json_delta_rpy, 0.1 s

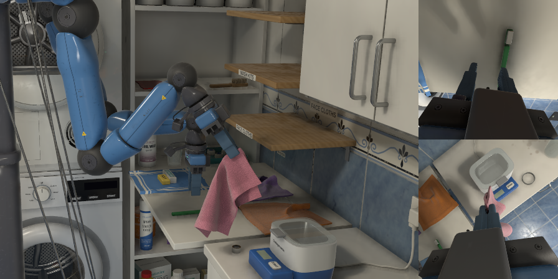R 430 -428 293, 52 -30 -80, -50 -87 0, 4. L 458 -70 68, 0 0 -100, -14 -99 0, 40. Base. Camera -122 -1687 677, 35 90 -25, 94 -35 3

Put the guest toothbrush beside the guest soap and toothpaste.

{"right": {"grip": 0.02}, "left": {"position": {"x": -0.5, "y": -10.5, "z": -4.8}, "rotation": {"roll": -0.1, "pitch": 0.0, "yaw": 1.6}}}
